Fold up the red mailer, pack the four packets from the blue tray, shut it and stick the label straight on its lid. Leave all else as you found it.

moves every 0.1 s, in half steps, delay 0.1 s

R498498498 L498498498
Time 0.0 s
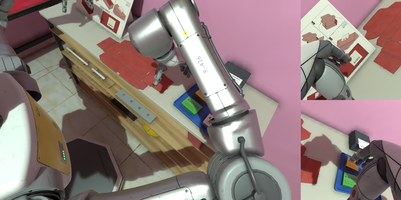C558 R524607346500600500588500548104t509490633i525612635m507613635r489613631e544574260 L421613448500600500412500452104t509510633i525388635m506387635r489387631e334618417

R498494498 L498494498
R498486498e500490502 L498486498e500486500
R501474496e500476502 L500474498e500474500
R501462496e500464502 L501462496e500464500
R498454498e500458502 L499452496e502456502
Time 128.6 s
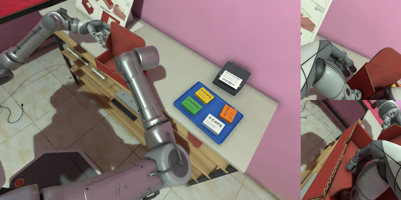C558 R485647381511597521423495564047t513520634i526583636m507583635r489543572e518612273 L462625410574531440437500422036t514477635i526424635m507424635r489457572e344644370

Ri500500499 L530498490t501492499i500504500m500505500
L532498489i500504500
L526500490t500499499i500504500m500505500
Rt501504500 L520502491t500501500i500504500m500505500
Ri500500501 L516504490i500504500
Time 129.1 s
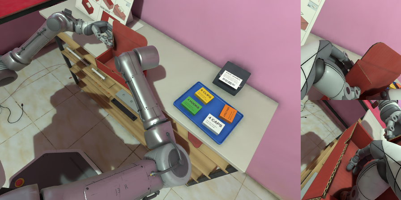C558 R485647381511597520423495564046t514520634i526582635m507583635r489543572e518612273 L467625409574531440437500423026t515471634i526428635m507429635r489457572e349644370

L511504492t500501500i500505500m500505500
Rt501503500 L507504495i500505500m500505500
Li500505500m500505500
Li500505500m500505500
Li499500500m500505500
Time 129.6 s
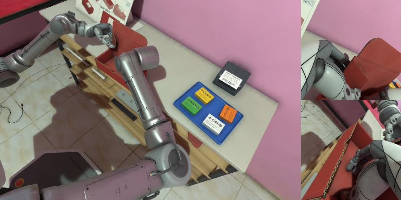C558 R485647381511597521423495564046t514520634i526582636m507583635r489543572e518612273 L470626407574531440437500422022t514474634i526436635m507437635r489457572e350645369

L500500500t500497500i499501500m500501500
Rt500503500i500501500 Lt501489498i499503498m500502498r500500498
Lt502481496i499508497m500506496r500500497
Lt502479494i499510496m499509495r500500497
Rt500502500 Lt500485496r500500497
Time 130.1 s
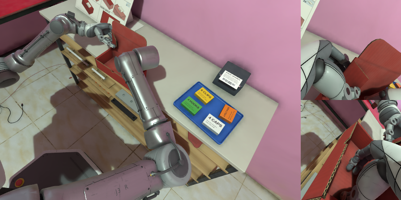C558 R485647381511597521423495564046t514520634i526582635m507583635r489543572e518612273 L470626407574531440437500422013t516468633i525439635m507440635r489457570e350645369

Lt499491498i498509497m499510496r500500497
Lt499492498r500500497
Lt499490497r500500497
Rt500501500 Lt499488497i499509498m500509496r500499497
Lt499491497i499506498m500507497r500500498
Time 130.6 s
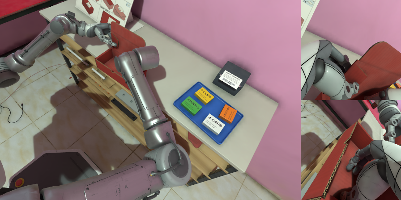C558 R485647381511597521423495564047t514520634i526582635m507583635r489543572e518612273 L470626407574531440437500422003t516463632i524443634m506444634r490457565e351645369

L496500499t500497499i500502499m500502499r500500501
L494500497t500500499i499499499m499499499
Rt500501501 L492500499t500501500
L490500500i500499500m500500499r500500501
Ri500502500 L487498504t500501500i500499500m500500499
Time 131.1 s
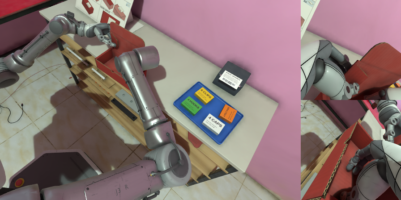C558 R485648381511597521423495564047t513519634i526582635m507583635r489543572e517612273 L469626407574531440437500422007t516464633i524441634m506441634r489456565e350645368

L483498505t500502499i500498499m500499499
Ri500501500 L478496511t499507500i500491500m500492500r500500502
L473496516t498512501i500486500m500485500r500500504
Ri500499500 L464494525t497517501i500481500m500482499r500500504
L454494533t498513501i501486501m501485500r500500503
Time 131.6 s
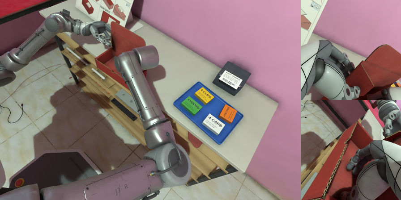C558 R485647381511597521423496564048t513519634i526584635m507583635r489543572e517612273 L464625409574531440437500422024t515472633i525432634m506432635r490457567e346645369

Ri500499500 L442496546t499505501i501493501m501493501r500500502
Ri500499500 L436496549t500499500i501499501
L457496532t501496500m500501501
Rt500501500i500499500 L486496512t501496500i500501500m500501500
Rt500501500
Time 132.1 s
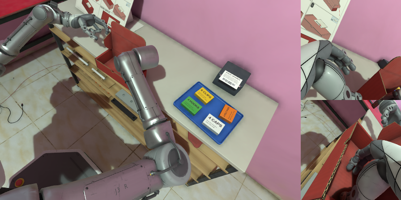C558 R484647382512597520423496564048t513519634i526583635m507583635r489543572e517612273 L450624420574531440437500422047t513482634i526419636m507419636r489457571e336640373

hold
hold
L500500498t499507501i500490499m500496500r500500501
Ri500499500 Lt496525500i500474497m500485499r499497517
Lt493545491i500450484m500458490r497471544
Lt494547484i499452480m500451483r495425545
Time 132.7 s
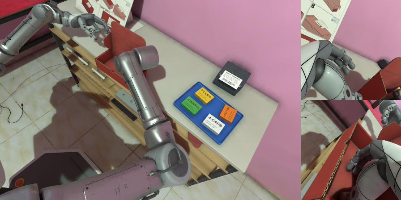C558 R484647382511597521423495564048t513519634i526583635m507583635r489543572e517612273 L450624420574531440437500422059t512487635i526409635m507415635r489457575e336640374

Lt496534484m499458481r499406520
Lt498519487i499484488
Lt499511491m500488491r504471490
Lt500506495i500496497r502489493
Lt500502497
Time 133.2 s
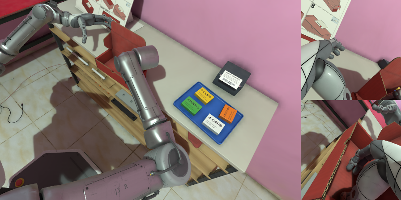C558 R484647382511597521423495564048t513519634i526583635m507583635r489543572e517612273 L450624420574531440437500422104t506537617i525359613m506361615r488362612e336640374

Lt500501498m500499499
Lr500499499
L495512491498498500500t500499500i500504503m500503503r500504504
L484536473496498499500t500495503i500507507m500507507r500507507
L476554460494498501500t501493506i500510509m500510509r500510509
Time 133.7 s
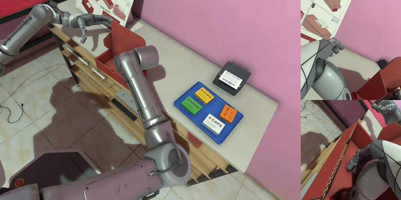C558 R485647382511597521423495564048t513519634i526583635m507583635r489543572e517612273 L450625419574530440437500422104t506539615i525358612m507358612r489357609e335641373

L478554458494496501500t501491509i500511510m500511510r500511510
L487546464t501488508i500511509m500511509r500511509
L496538471496498499500t501489506i500511509m500511509r500511509
Ri500498500 L508528475t501489504i500506504m500505504r500505504e508516473
L525520471t501493503i500506504m500505504r500505504e521516479
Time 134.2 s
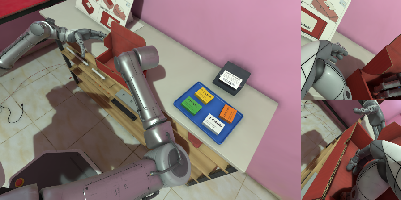C558 R485647382511597521423495564048t513519634i526583635m507583635r489543572e517612273 L445638410576528441440496420104t507525625i525374627m507374627r489373623e329647361

Rt500502500 L541514468t500498501i500503501m500501500e531516484
L548510465t498504499i500506503m500505502e535516485
L546506465t500503498i500501501m500502501
L535504473r500501500
L521504483
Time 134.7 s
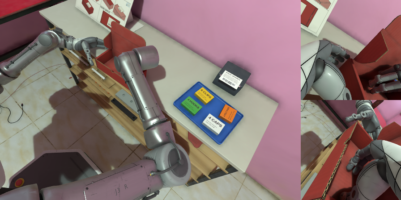C558 R485647382511597521423495564048t513519634i526583635m507583635r489543572e517612273 L455642402576527441440496420104t507521629i525381631m507380630r489378627e336652355

L509502493t500499500
Ri501499500 Lt500497501
hold
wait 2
Li500503502m500501501r500502501
Lt500497503i500507504m500505503r500505503
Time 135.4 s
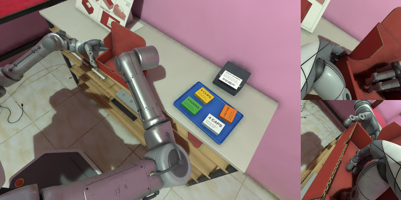C558 R485647382511597521423495564048t513519634i526583635m507583635r489543572e517612273 L458642399576528441440496420104t508518628i525379631m507379631r489379627e338652354

Ri500499500 Li500508504r500505503
L500500498t500496503i500503501m500506503r500505503
Lt500499500m500505502r500505502
Lt499510495m500505501r500506501
Ri499499500 Lm500505501r500505500
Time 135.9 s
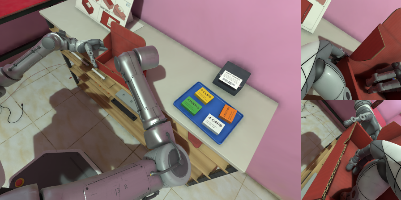C558 R484647381511597521423495564048t513519634i526582635m507583635r489543572e517612273 L458642400576527441440496420104t508518630i525380632m507386635r489386631e338652355

Lr500505500
Lm500506500r500505500
Rt500502501 Li500499499m500505500r500506500
Li500499499m500505500r500506500
Lm500505500r500506500
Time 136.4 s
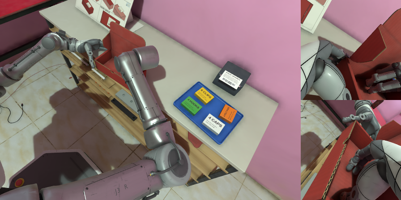C558 R484647381511597521423495564047t513519634i526582635m507583635r489543572e517612273 L457642400576527441440496420104t507528625i525384634m506394635r489394631e338652354

Ri500501500 Lm500505500r500500501
Lm500505500r500499500
Lt500495502i500505501m500501500r500501500
Rt500501500 Lt499484506i500512503m500505500r500502500
Lt499473509i500517504m500508500r500505501
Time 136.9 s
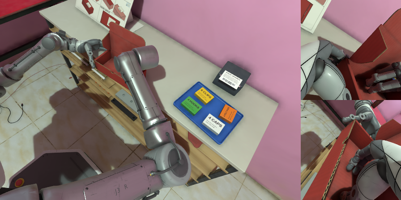C558 R485647381511597520423496564046t513520634i525582635m507583635r489543572e517612273 L458642400576527441440496420104t507525626i524389635m506398635r489397631e338652354

Lt499472508i500516503m500508500
Rt500501500 Lt498474507i499516503m500508500
Rt500501500 Lt498474507r500503500
Lt498474506
Ri501502500 Lt498474506
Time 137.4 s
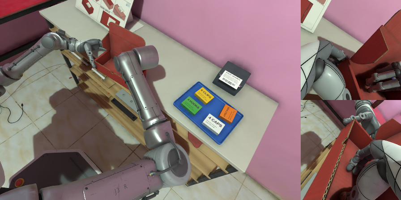C558 R484647381511597520423496564047t513519634i525582635m507583635r489543572e517612273 L457642400575527440439495421104t507522628i524392636m507400636r489399632e338652355

Lt498474507
Lt498474506
R502514498 Lt498475506
R502500498502498502500 Lt498474506
R503480496502496502500 Lt498475506
R503442496502494502500 Lt498475506
R501408494502494502500t500499500i499499500 Lt500472501i500514496m500515498r500504500
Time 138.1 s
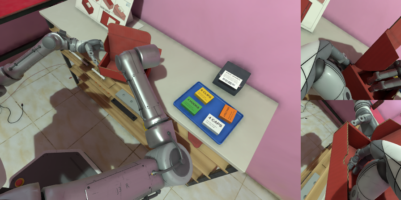C558 R485645381510597521422495563047t514520634i526583635m507583635r489543572e518611273 L458643400575527440439495421078t510502634i523409639m507406635r489401632e338652355

R501408492502494502500t500499500 Lt499476501i500511495m500514498
R507428491499498504500 Lt499479501i500511495m500513498r500504500
R523454479499512518500 Lt500477495i500517494m500520498r500504500
R540472464499528534500 Lt502474491i500524495m499526498r500504500
R555486448500540551500 Lt501483493i500519497
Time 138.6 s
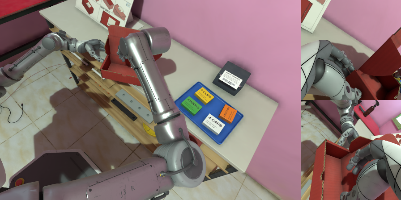C558 R488626378502598521425487565047t513519634i525583635m507583635r489543572e523602272 L458642400576527441440496420025t515470634i523429633m507429633r489407632e338652354

R562492439501548561500 Lt498501499i500507500m500512500r500502500
R565496435498554564500 Lt497508503i500501502m500506502
R562500437499552561500 Lt497506502i500501501m500504501r500502500
R539502457500534540500 Lt499498500i500504500m500504500
R513502484 Lt500493498i500506499r500502499
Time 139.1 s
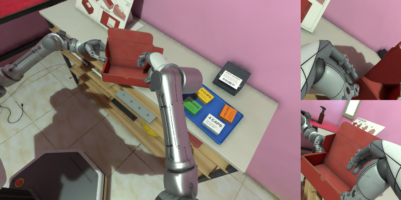C558 R502624363462588529475460588047t513519634i525583635m507583635r489543572e524614245 L458642399576528441440496420004t516465632i524443633m506448634r489410632e338652354

Lt500492498i500506499r500502499
Lt499507503i501493503m500496502r500501500
Lt499506503i501495503r500504500
R498498498 Lt499504503i501498503r500505500
Lt500498501
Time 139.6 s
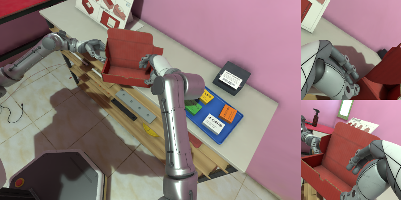C558 R503624362460587530478459589047t513519634i525583635m507583635r489543572e523616242 L458642400576528441440496420007t516466634i525441635m506446635r489413631e338652354

Lt501496501i500504500r500505500
Lt501495500r500505500
R500500500 L498498500t501495500
Lt501495500r500505500
Lt501496500r500504500
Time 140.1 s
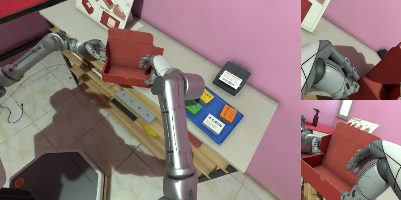C558 R503624362460587530478459589047t513519634i525583635m507583635r489543572e523616242 L458642400576528441440496420000t517462634i525445636m506446635r489420631e338652354

Lt501495500r500504500
Lt501495500r499504500
Lt500497499i500503499r499505500
L500498500t501493497i499506498m500502499r500507500
Rt500501500m500499500 Lt501493497m500503499r500509500
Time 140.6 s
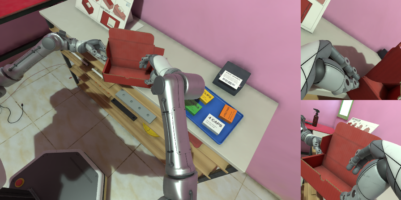C558 R503624362460587530478459588047t513519634i525583635m507583635r489543572e523616242 L458642400576528441440496420000t517456634i525446636m506445635r488428631e338652354

R524500516489504519500t501504500i500497500m500496500 Lt500494498i499503499m500502499r500511500
R562504544474508549500t501505500i500495500m500495500 L498498498t500493498r500511500
R586506562467510568500t501505500m500495500 Lt501492497i499504498m500502499r500510500
R587506566465512571500t501504500i500496500m500496500 Lt501491497
R570504555469510560500t500504499i500499500m500498499r500500499 Lt501490496i498506497r500503500
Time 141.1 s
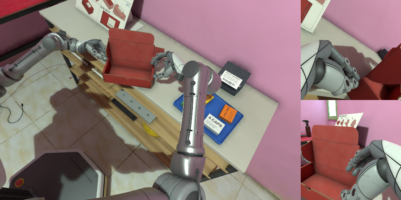C558 R516625372431570518496471596037t514524634i525578635m507578635r489543572e524612254 L458642400576528441440496420000t518455634i525446636m506446635r489443631e338652354

R547502540478508541500t501510498i500496499m500495498r500500497 Lt501489496i498507497m500503499
R534502531486506528500t500499500i501500500m500499500r501500500 Lt501488496i498508497
R532504529486506524500t500503500i500498500m500498500r500500499 Lt501487495m500503498
R534504529486506524500t499495501i500501501m500502501r500500501 Lt500491497i498507497m500502498
R532500529489506521500r500500501 Lt500500499i499502499m500500499
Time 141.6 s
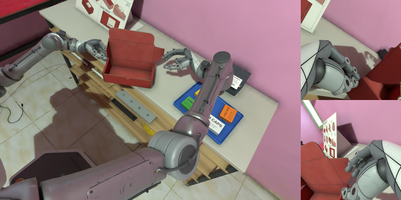C558 R527625382411544512509491599030t515529634i526575635m507574635r489543570e520602278 L458642400576528441440496420000t518453633i526445636m506447635r489445631e338652354

R511500518492502513500e461410607 Lm500500501
R493500505e472446563 Lm500500501
Re489482521
Lt500498500
R497498491
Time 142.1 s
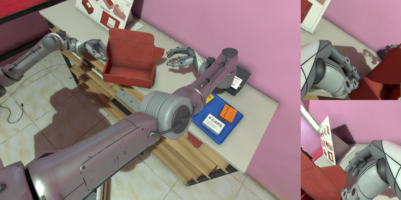C558 R530625387407536511511496599034t514526634i525576636m507576635r490543572e514587298 L458642400576527441440496420000t518455633i525445635m507446635r489445631e338652354

Lm500500499
hold
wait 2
R504494472e525548445 L482496497
R507492453e536576410 L468496497
R505494444e529562419 L471494491
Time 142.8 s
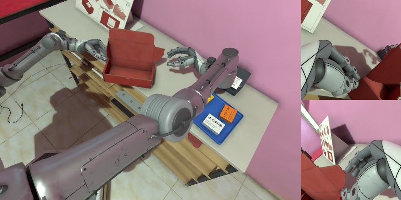C558 R531625385408537511511496599034t514526634i525576636m507576635r490543572e516591293 L456642400576527441440496420000t518455634i526445635m507446635r489445631e337652354

R503490454502500500500e516534446 L477494488500496500500
R498494463503498492500 L481496479500482500500
R494490473507494483500 L485496465500468500500
R491486476511488465500 L486494447500454500500e534546356
R487484480516482450500 L487492439500444500500e549540325
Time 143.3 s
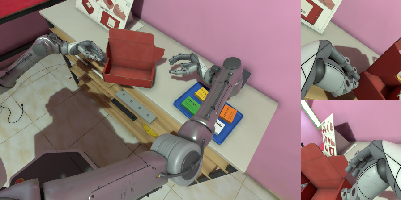C558 R532624374410543510508493599034t514526634i525576636m507576635r490543572e522602275 L451642396583528451450495413000t518455634i526445635m507446635r489445631e333657342

R482484485518478436500 L490492444500446498500e556524335
R477486490521476430500 L495494455500458498500e555508363
R483490495514482451500 L498496473500476498500e539500419
R492496499505494481500
hold
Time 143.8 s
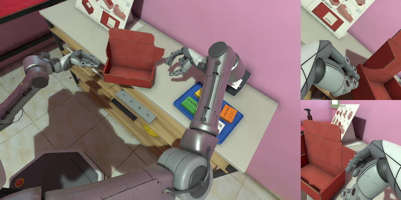C558 R529622370442581506483481597034t514526634i525576636m507576635r490543572e526601267 L449640385595528487488496401000t518455634i526445635m507446635r489445631e345662305

L498498500500500500500
hold
hold
L498500500
hold
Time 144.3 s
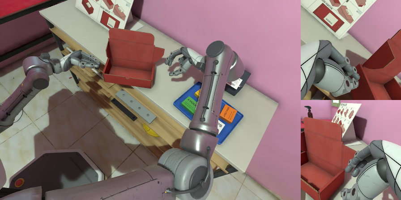C558 R529622371443582506483480597034t514526634i525576636m507576635r490543572e526601267 L449640385595528488489496401000t518455634i526445635m507446635r489445631e345662304

hold
R496496501
hold
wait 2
Lt499504501i500496501m500494502r500494502
Lt494534504i504467503m501462504r500462502
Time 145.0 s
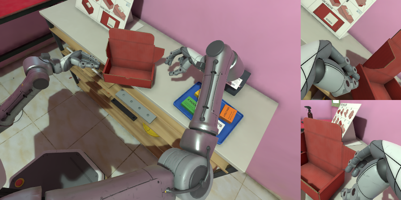C558 R529622371443582506483481597034t514526634i525576636m507576635r490543572e526601267 L449640385595528488489496401000t518455634i526445635m507446635r489445631e345662304

Lt490564494i503436493m502432492r500429489
Lt490570484i499423478m500419476r500422475
Lt493552478i497444476m499447475
Li496475484
Lt499512491i498492492m499494493
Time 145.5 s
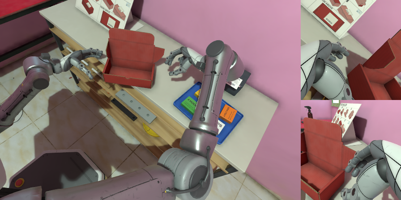C558 R529622371443582506483480597034t514526634i525576636m507576635r490543572e526601267 L449640385595528488489496401104t507527623i526367621m507363619r488363614e345662304

Li499496495
Lt500503498
hold
L509500497t500496503i500503504m500503504r500503503e507502507
L531502495t500496503i500505505m500505505r500505505e516502517
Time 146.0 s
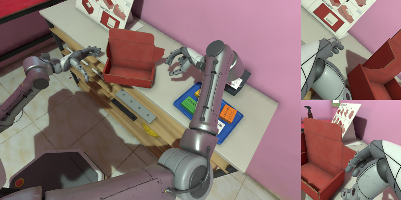C558 R529622371443582506483480597034t514526634i525576636m507576635r490543572e526601267 L449640385595528488489496401104t506539615i525358611m506357612r488357609e345662304

L547504495t500496503i500505505m500505505r500505505e523502524
L550506493t500495503i500506505m500506505r500505505e522500526
L543506495t500496504i500505505m500505505r500505505e516500525
L533504495t500496504i500505504m500505504r500505505e512500526
L523500495t500497504i500505504m500505504r500506505e504502525
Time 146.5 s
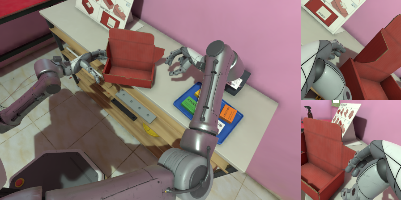C558 R529622371443582506483481597034t514526634i525576636m507576635r490543572e526601267 L460642384595528488489496401104t506533620i525365619m506365620r488364616e350662309

L512500498t500495504i500505504m500505504r500506505e499500522
Li500504504m500505504r500506504e498500516
Lt500496502i500505504m500505504r500506504
Li500505504m500505504r500506504
Li500506504m500505504r500505504
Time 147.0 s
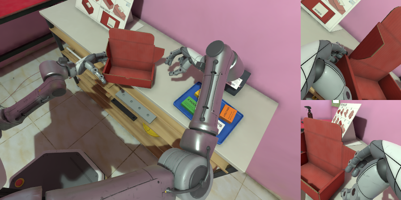C558 R529622371443582506483481597034t514526634i525576636m507576635r490543572e526601267 L464642383595528488489496401104t507527625i525372625m506372626r489373623e349663313

Lt500499500i500506503m500505503r500505503
Lt500497500i500506504m500505503r500506503
Lt501495501i500505503m500505503r500506503
Lt501495502i500504503m500505503r500505503
Lt501495502i500506503m500505503r500504503
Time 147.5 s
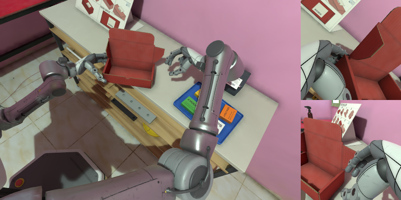C558 R529622371443582506483480597034t514526634i525576636m507576635r490543572e526601267 L464642383595528488489496401104t507522627i525380631m506380631r489382628e349663313

Lt501495503i500505503m500505503r500504502
Lt501495503i500506503m500505502r500505501
Lt500496503i500505502m500505501r500506500
Lt500499500i500501500m500505500r500505500
Lt500500499m500504500r500506500
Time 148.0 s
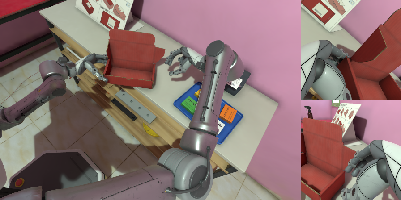C558 R529622371443582506483480597034t514526634i525576636m507576635r490543572e526601267 L464642383595528488489496401104t508517630i525386634m506388635r489389631e349663313

Lm500506500r500506500
Li500499500m500506501r500506500
Lm500506501r500500501
L496498499m500506500
Li500502501m501500500r500501500
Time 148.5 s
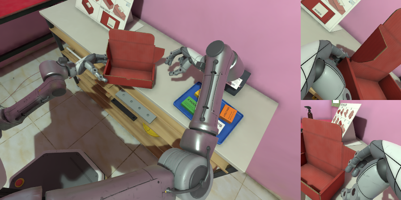C558 R529622371443582506483480597034t514526634i525576636m507576635r490543572e526601267 L464642383595528488489496401104t508518629i525385634m506396636r489395631e349663313

Lt500489503i500508502m500502500r500501500
Lt500476505i500514504m500505500r500502500
Lt500468505i499518504m500510500r500505501
Lt499472504m500513500r500507501
Lt499474503i499520504
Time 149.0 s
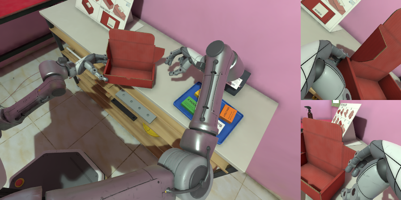C558 R529622371443582506483480597034t514526634i525576636m507576635r490543572e526601267 L463642383595528488489496401104t509512631i525387635m507395635r489394631e349663313

L498498500t499474503
L498496500t499474503i499517504
L498492500t498474502i499515503e495498517
L499492504500502500500t498474502i499517503e487498534
L498494510500506500500t498475502e478496551
L500498524500514500500t498475502e469492582
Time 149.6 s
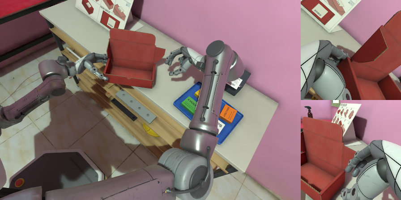C558 R529622371443582507483480597034t514526634i525576636m507576635r490543572e526601267 L463641384595528488488496401104t509512631i525386634m507395636r489394632e348662316

L502498543500522500500t498475502e462482614
L504498555500528500500t498475502e459468635
R496498499502502500500 L505498559500532500500t498475502e455450651
R492498497502506502500 L505496559502532500500t498475502
R488500496504510503500 L506496555502530500500t498475502
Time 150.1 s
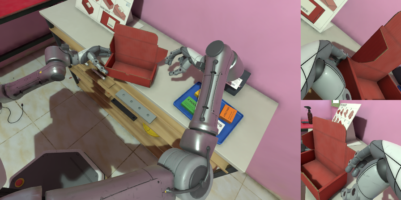C558 R529622371443582507484480597034t514526634i525576636m507576635r490543572e526602266 L465641394591527468468495406104t508513631i525386634m507395636r489394632e337656346

R487502494506514503500 L508498554500528500500t498475502
R485502494508516503500 L510498552500528502500t498475502r500507501
R481502493507520505500 L511498548502526502500t497475502i499521505
R477504494507522507500 L512498540502524500500t497474502
R475504492509524507500 L505502543502516502500t497474502r500507501e520356610
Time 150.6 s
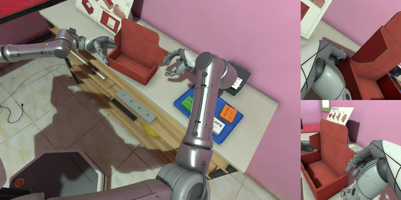C558 R525623371442580519497475597034t514526634i525576636m507576635r490543572e525609257 L468641407579527444443496418104t508514631i525386634m507394636r489393632e330629383

R475504492511526506500 L501504545501510506500t497475502e525418559
R471504491511530506500 L502500527502512502500t497475502e528486514
R467506493513532508500 L504498511500512500500t497475502i499521505
R469504493511526508500 L503500507500508500500t497476502i499521504m499514499
R483502495507514505500 Lt500474500i499519496m500517498r500502499
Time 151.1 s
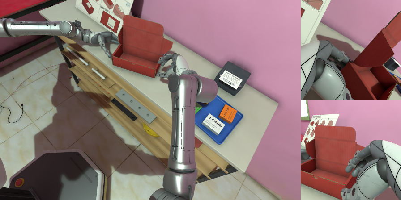C558 R518624370446573541524467591034t514526634i525576636m507576635r490543572e520621244 L469642415571527435433495426076t511496634i524404639m507405636r489399632e335613397

Lt501494500i501497497m500503500r500497499
R498500500 Lt502489500i501479496m500501501r500500499
Lt501494500i501477498m500499501r500504500
Lt500497500i500492498m500505500r500504500
Lt500497500i500501499r500504500
